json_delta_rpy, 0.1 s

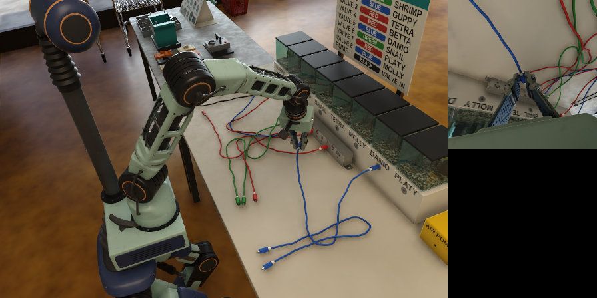R 549 71 131, 22 25 -94, -76 65 0, 13. Base. Camera 75 -794 929, 18 75 -63, 94 -32 -10

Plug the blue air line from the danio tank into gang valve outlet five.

{"arm": {"position": {"x": 8.8, "y": 19.5, "z": -2.5}, "rotation": {"roll": 0.2, "pitch": -0.1, "yaw": -6.8}, "grip": 0.00}}
